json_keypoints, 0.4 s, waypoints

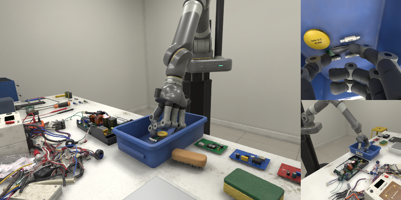R 726 -313 37, 33 -23 -91, 82 56 15, 7, tips 0 -54 173, 30 4 174, 0 -24 130, -30 -24 130. Camera 1273 -342 293, -97 -2 -23, -1 100 -5
{"arm": {"points": [686.3, -284.8, 146.3, 715.3, -320.4, 34.6, 737.2, -305.4, 38.8], "thumb": [0.0, -54.4, 172.8], "index": [30.3, 3.5, 174.0], "middle": [0.0, -24.2, 130.1], "ring": [-30.3, -24.2, 130.1]}}

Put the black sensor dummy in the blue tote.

{"arm": {"points": [686.3, -284.7, 146.3, 710.2, -323.8, 33.6, 742.4, -301.8, 39.7], "thumb": [0.0, -66.0, 170.6], "index": [30.3, 12.4, 179.4], "middle": [0.0, -24.2, 130.4], "ring": [-30.3, -24.2, 130.4]}}
